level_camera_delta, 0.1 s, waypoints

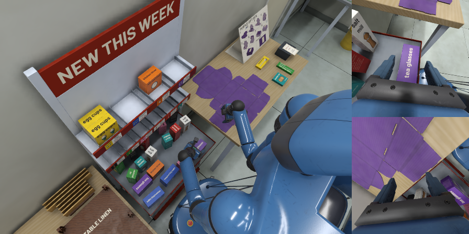R 405 1256 717, -7 96 28, 9 28 -95, 79. L 235 1348 524, 47 70 53, 75 0 -66, 79. Base. Camera 2160, 6 87 48, 100 -7 0

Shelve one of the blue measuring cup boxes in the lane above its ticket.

R500500500 L509533511500501500500 B500500500
